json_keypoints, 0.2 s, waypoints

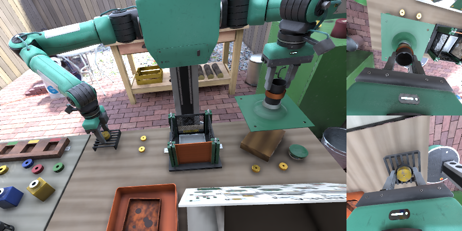R 422 -360 887, 0 1 -100, -100 -1 0, 48. L 461 273 1085, 0 0 -100, 0 -100 0, 44. Base. Camera 912 -6 1392, -75 -8 -65, 0 99 -12
{"right": {"points": [421.9, -361.1, 1007.2, 456.2, -360.0, 887.3, 388.4, -360.9, 887.1]}, "left": {"points": [461.2, 273.7, 1205.1, 460.9, 241.6, 1085.2, 460.7, 305.2, 1085.0]}, "base": [0.0, 0.0, 0.000]}

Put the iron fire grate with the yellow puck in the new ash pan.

{"right": {"points": [428.4, -321.4, 1036.9, 457.8, -320.3, 917.0, 400.0, -321.1, 916.7]}, "left": {"points": [461.1, 274.3, 1207.1, 460.8, 246.9, 1087.2, 460.6, 300.5, 1087.0]}, "base": [0.0, -0.1, 0.000]}
